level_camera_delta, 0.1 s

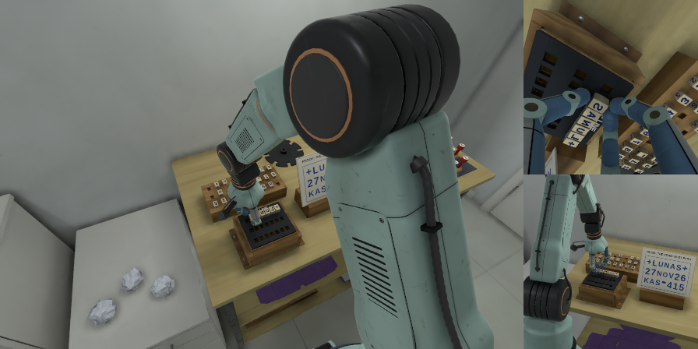R -38 601 418, 4 100 9, -45 -7 89, 17, tips 0 -35 146, 7 3 146, -7 3 146. Base. Camera 705, 0 73 69, 100 0 0

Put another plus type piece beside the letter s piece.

R500500500500500500498t500499501i498500499m501500499 B500500500
